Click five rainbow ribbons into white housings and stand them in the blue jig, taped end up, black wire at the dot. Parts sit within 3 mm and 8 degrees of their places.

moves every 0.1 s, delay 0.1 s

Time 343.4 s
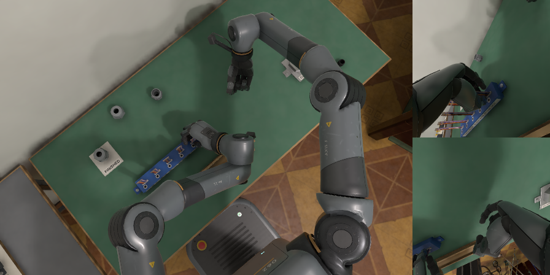C580 R516752328478541411540586530016t517524608i526569609m506543574r487541566e567668301 L486757291462590479565510425016t515468622i525434625m506436625r486440621e461668230

Lt501501501i500502500
hold
Li500501500r500499500
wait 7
L499500500500500499500
L499499501499499498500
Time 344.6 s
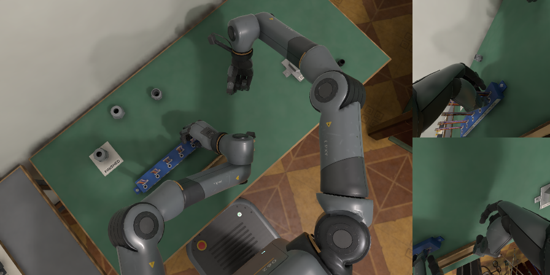C580 R516752328478541411540586530016t517524608i526569609m506543574r487541566e567668301 L486757291462590479565510425017t516470624i525437625m506436625r486437621e461668230

L499498501498498497500
L498498502497498497500
L498498502497498496500
L498498502497497496500
L498498501497498497500
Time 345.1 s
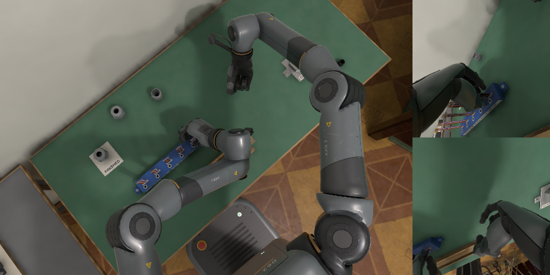C580 R516752328478541411540586530016t517524608i526569609m506543574r487541566e567668301 L485756292467591475568504426017t516470624i525437625m506436625r486437621e459668230

L499498501498499498500
hold
hold
hold
Lt500495500i500505500m500506500r500505500
hold
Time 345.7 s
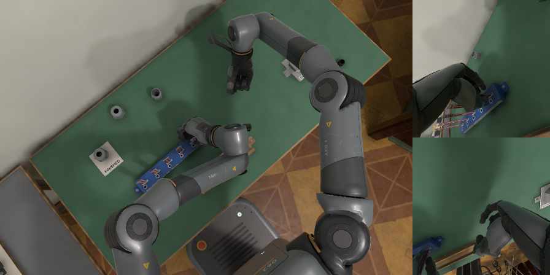C580 R516752328478541411540586530016t517524608i526569609m506543574r487541566e567668301 L485756292471591471569500428017t516470624i525437625m506436625r486437621e459669230

Lt500495500i500505500m500506500r500506500
Lt500495500i500505500m500506500r501506500
Lt500495500i500505500m500506500r500506500
Lt500495500i499505500m500506499r501506500
Lm500502499
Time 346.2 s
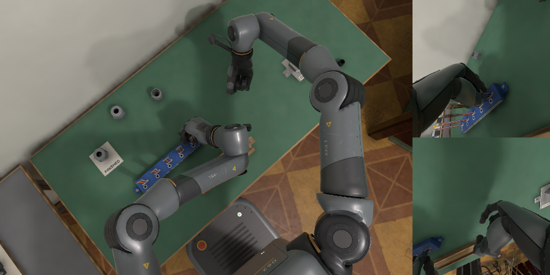C580 R516752328478541411540586530016t517524608i526569609m506543574r487541566e567668301 L485756292471591472569500428001t516462624i524445625m506446626r487446621e459669230

Lt501496498i500502499m500502498r500505500
Lt501492497i500503498m500503498
hold
Lt501492498i500504499m500504499
hold
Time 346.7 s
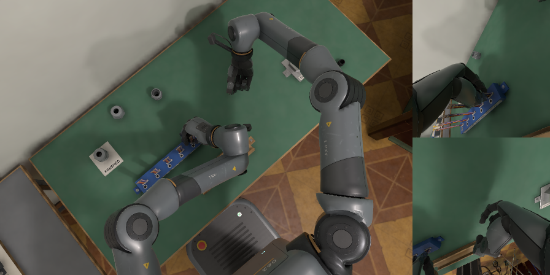C580 R516752328478541411540586530016t517524608i526569609m506543574r487541566e567668301 L485756292471591472569500428000t516461623i524446624m506446625r487451621e459669230

hold
Lr500501500
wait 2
Lt501496499i500502499m500502499
Lt500499500i500499500m500501500r500499500
Lt500501500m500499500r500498500
Lt500502500i500498500m500498500r500497500
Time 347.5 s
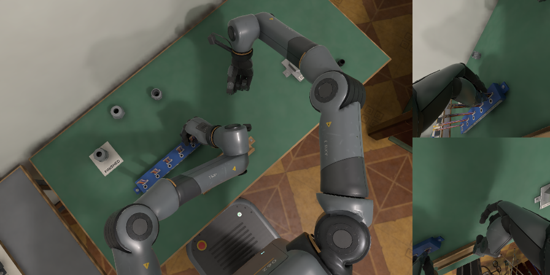C580 R516752328478541411540586530016t517524608i526569609m506543574r487541566e567668301 L485756292471591472569500428000t516461624i524446625m506446625r487452621e459669230

Lt500502500i500498500m500497500r500497500
Lt500503500i500497500m500497500r500497500
Lt500507499i501492500m500492499r499490500
Lt500506500
Lr499492499
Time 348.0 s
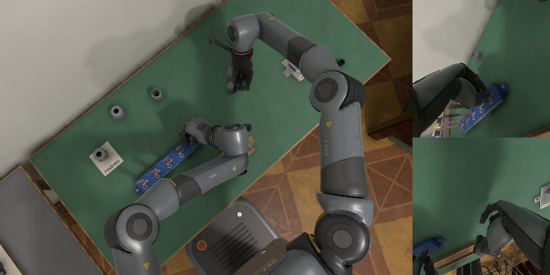C580 R516752328478541411540586530016t517524608i526569609m506543574r487541566e567668301 L485756292471591472569500428007t516465624i524442625m506442625r487447621e459669230

Lr499494500
hold
hold
hold
hold
hold
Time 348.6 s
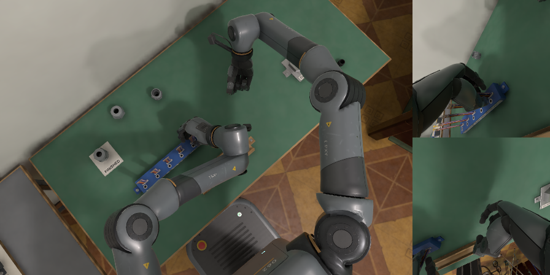C580 R516752328478541411540586530016t517524608i526569609m506543574r487541566e567668301 L485756292471591472569500428017t516470624i525437625m506436625r486437621e459669230

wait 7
L500498500t501504500i500496500m500496500r500495500
L501494500t501510500i501490500m500490500r499490500
L502487501t500513499i501488500m500488500r499490500
L503480502r499491500
L505472504e501484500
L505465505t500502500e501478499
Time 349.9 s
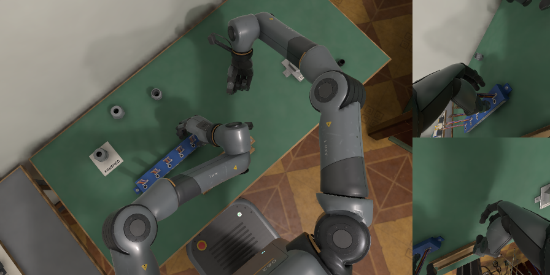C580 R516752328478541411540586530016t517524608i526569609m506543574r487541566e567668301 L485751292471591472569500428040t517481623i526425625m506425625r485426621e458666230

L498461502500500499500
L487462497501501498500
L471466490501502497500
L458472482501503497500
L450477476502504496500e448477464
